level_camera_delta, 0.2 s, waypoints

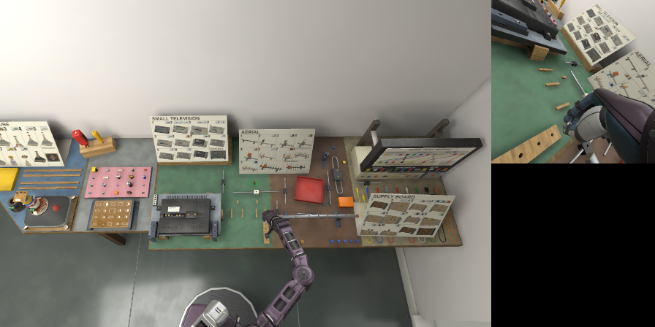R 130 1626 444, 0 100 0, -51 0 86, 2, tips 13 32 105, 20 46 106, 6 47 106, -9 34 52, -18 33 47. Base. Camera 2472, 1 90 43, 100 -1 0

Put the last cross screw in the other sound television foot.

R474447498500498500498t500504499i499498498m500498499r500500500l500500501 B500500500
